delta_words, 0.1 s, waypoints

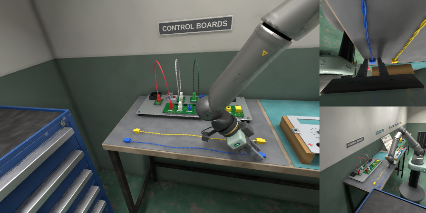R 274 422 387, 68 71 -18, 25 0 97, 28. Base. Camera 438, -5 49 87, 100 10 0

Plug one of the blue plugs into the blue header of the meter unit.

R up 1 near 1 close 28 B500500500
